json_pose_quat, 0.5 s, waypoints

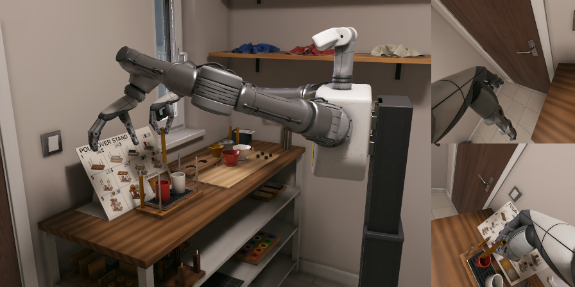R 677 95 1194, -1 -1 -100, 96 28 -2, 6, tips 17 39 134, 26 61 135, 7 61 135, -11 46 60. L 677 410 1229, 0 0 -100, -71 -71 0, 104, tips 9 10 133, 25 -112 135, 7 -113 135, -11 -113 131. Base. Camera -7 1433 1564, 32 -91 -27, -94 -33 -1
{"right": {"position": [0.677, 0.095, 1.194], "rotation": [0.004, -0.598, -0.801, 0.007], "gripper": 0.006, "thumb": [0.017, 0.039, 0.134], "index": [0.026, 0.061, 0.135], "middle": [0.007, 0.061, 0.135], "ring": [-0.011, 0.046, 0.060]}, "left": {"position": [0.677, 0.410, 1.229], "rotation": [0.002, 0.924, -0.383, -0.001], "gripper": 0.104, "thumb": [0.009, 0.010, 0.133], "index": [0.025, -0.112, 0.135], "middle": [0.007, -0.113, 0.135], "ring": [-0.011, -0.113, 0.131]}, "base": [0.000, 0.000, 0.000]}

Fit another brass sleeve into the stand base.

{"right": {"position": [0.682, 0.143, 1.180], "rotation": [0.002, -0.590, -0.808, -0.001], "gripper": 0.000, "thumb": [0.018, 0.051, 0.130], "index": [0.025, 0.054, 0.133], "middle": [0.007, 0.056, 0.132], "ring": [-0.011, 0.046, 0.061]}, "base": [0.000, 0.001, 0.000]}
